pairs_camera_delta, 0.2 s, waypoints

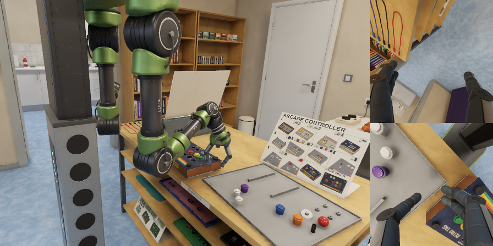R 139 176 1041, -11 95 28, -98 -16 13, 39, tips 0 -29 146, 12 27 146, -12 27 147. L -501 -24 1463, -20 64 74, -51 58 -63, 126, tips 0 75 145, 12 -74 147, -12 -74 147. Base. Camera 1366, 4 -96 -29

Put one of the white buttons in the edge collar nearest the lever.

R: position x=+40 y=+29 z=-49 rotation rx=-0.7 ry=+10.7 rz=+0.7 grip=+1 thumb thumb_x=+0 thumb_y=+0 thumb_z=+0 index index_x=+0 index_y=+0 index_z=+0 middle middle_x=+0 middle_y=+0 middle_z=+0 | L: position x=+0 y=+0 z=+0 | base forward=+0 left=+0 turn_left=+0.0
